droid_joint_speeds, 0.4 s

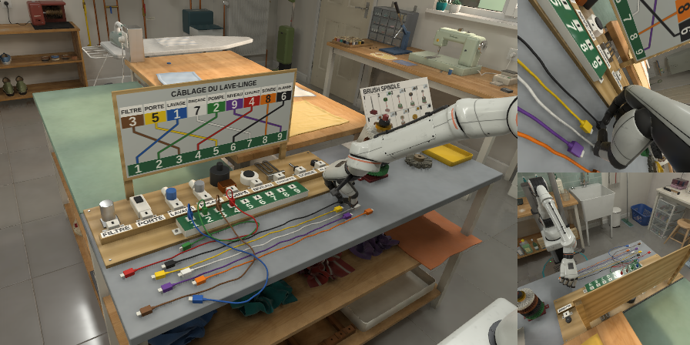R joints -7 22 109 -71 34 43, 678 -39 13, -6 -43 -90, 100 -6 -4, 1, tips 25 50 154, 26 82 157, 9 62 95, -14 58 85, -30 58 76. Torso joints 401. Base. Camera -19 811 727, 70 -50 -51, -55 -83 6

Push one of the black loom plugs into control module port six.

[-0.13, -0.52, 0.37, 0.02, 0.07, -0.07, 1.00, 0.000, 0.000, 0.000, 0.000, 0.000, 0.000, 0.000, 0.003, -0.010, -0.003, 0.005, -0.007, -0.002, 0.004, -0.007, -0.001, 0.000, 0.000, 0.000]
